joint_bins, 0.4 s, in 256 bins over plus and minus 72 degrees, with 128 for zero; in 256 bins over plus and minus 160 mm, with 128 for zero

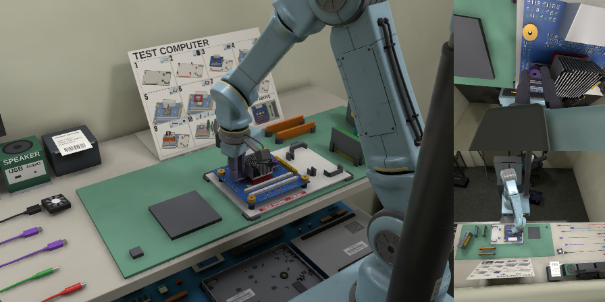R joints -5 21 8 121 -16 44 -13, 461 87 68, 0 0 -100, 32 -95 0, 17. Torso joints 465. Base. Camera -257 564 625, 73 -46 -50, -55 -84 -2

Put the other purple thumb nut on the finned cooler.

111 129 107 126 140 129 200 25 128 128 128 128
